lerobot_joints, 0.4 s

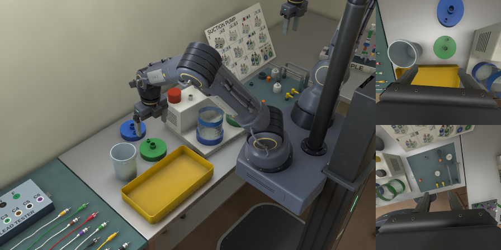R joints -3 0 -21 102 -20 73 -3, 350 -383 325, 0 0 -100, -17 -98 0, 46. L joints 37 24 27 105 -38 50 5, 440 337 185, 8 -2 -100, -9 -100 1, 103. Torso joints 580. Base. Camera -383 999 1121, 52 -54 -66, -72 -70 0
{"right_j1.pos": -3.1, "right_j2.pos": -0.2, "right_j3.pos": -21.1, "right_j4.pos": 102.3, "right_j5.pos": -19.9, "right_j6.pos": 72.6, "right_j7.pos": -2.8, "right_grip.pos": 42, "left_j1.pos": 37.0, "left_j2.pos": 24.0, "left_j3.pos": 26.8, "left_j4.pos": 105.1, "left_j5.pos": -37.7, "left_j6.pos": 50.5, "left_j7.pos": 5.1, "left_grip.pos": 93, "t1.pos": 580.1, "forward.pos": 0.0, "left.pos": 0.0, "turn_left.pos": 0.0}

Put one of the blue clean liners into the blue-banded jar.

{"right_j1.pos": -3.1, "right_j2.pos": -0.2, "right_j3.pos": -21.1, "right_j4.pos": 102.3, "right_j5.pos": -19.9, "right_j6.pos": 72.6, "right_j7.pos": -2.8, "right_grip.pos": 42, "left_j1.pos": 42.7, "left_j2.pos": 30.5, "left_j3.pos": 24.2, "left_j4.pos": 90.0, "left_j5.pos": -35.9, "left_j6.pos": 57.5, "left_j7.pos": -8.8, "left_grip.pos": 93, "t1.pos": 580.1, "forward.pos": 0.0, "left.pos": 0.0, "turn_left.pos": 0.0}
